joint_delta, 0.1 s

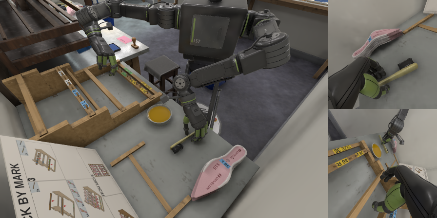R joints 89 97 -78 111 117 -65 -68, 390 -407 961, 34 -11 -93, 32 95 0, 64, tips 15 7 124, 23 86 125, 6 86 126, -10 40 66, -22 39 59. L joints 99 2 -119 87 -112 90 -34, 524 27 817, 16 -3 -99, -57 -82 -7, 24, tips 15 -27 125, 21 -66 125, 4 -67 125, -12 -68 122, -28 -69 109. Torso joints 335. Base. Camera 901 40 1387, -63 -21 -75, -31 95 -1

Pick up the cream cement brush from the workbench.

R500500500500500500500501t500500501i500500501m500500500r500500500l500500500 L500499500499501501501501t500501499i500500500l500500500 B500500500
